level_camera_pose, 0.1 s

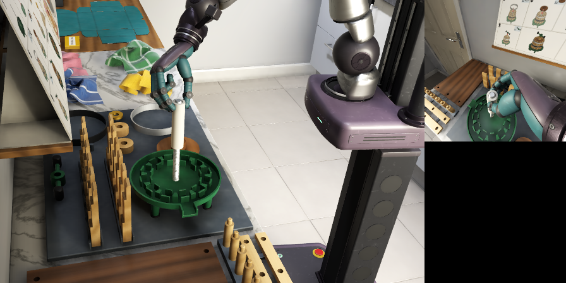R -39 532 964, 25 83 -49, -89 0 -46, 19, tips 15 28 124, 23 62 125, 7 62 125, -10 41 57, -21 38 54. Base. Camera 791, 4 54 84, 100 -7 0
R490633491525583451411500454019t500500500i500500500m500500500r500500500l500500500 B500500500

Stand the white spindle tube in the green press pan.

R490648491525583451411500454005t502521493i498489496m499490496r500500499l500501500
